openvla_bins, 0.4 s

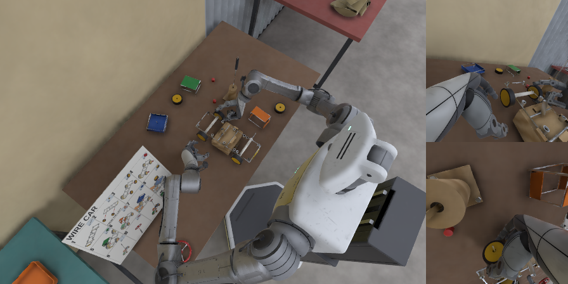R 39 -138 1300, -91 30 28, 41 64 65, 34, tips 13 15 134, 17 82 135, 7 48 68, -11 46 60. L -53 29 1212, 51 -27 81, 73 64 -25, 39, tips 12 -13 134, 16 -89 135, 7 -47 80, -11 -43 72. Base. Camera 1204, 1 -38 -93

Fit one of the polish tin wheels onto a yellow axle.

128 128 128 128 128 128 88 126 107 132 126 148 133 128 128 128 128 128 128 128 128 128 128 128 128 95 128 128 128 128 128 128 128 128 128 128 128 128 128 128 128
